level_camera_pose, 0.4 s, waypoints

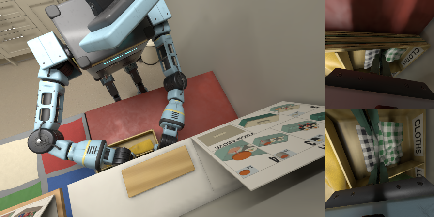R -85 910 -35, 30 91 -28, 33 -38 -87, 5. L 5 908 -5, -22 86 -46, 33 -38 -86, 5. Base. Camera 964, 4 94 33, 100 -4 0
R479727241530591472533462413005 L501727249478586454533462414005 B500500500

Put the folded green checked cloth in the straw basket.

R477729245530591472533462413023 L500728252478586454533462414022
